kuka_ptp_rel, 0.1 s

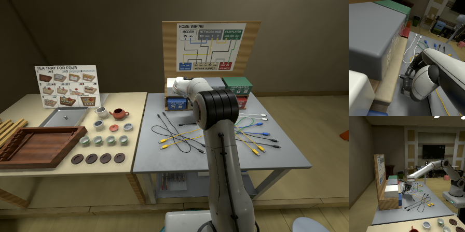R joints -8 38 78 -67 80 110, 766 -55 32, 30 -5 -95, -16 -99 0, 0, tips 24 52 154, 26 80 157, 9 64 91, -14 60 81, -31 59 74. Torso joints 378. Base. Head -2 42. Camera 26 154 651, 74 -3 -67, -3 -100 0

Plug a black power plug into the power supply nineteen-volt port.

PTP_REL {A1 0.01, A2 0.18, A3 -0.29, A4 0.00, A5 0.09, A6 -0.13}
SET_thumb({thumb_x 0.0, thumb_y -0.8, thumb_z 1.0})
SET_index({index_x 0.0, index_y 1.0, index_z 1.0})
SET_little({little_x -0.1, little_y 0.2, little_z -1.3})
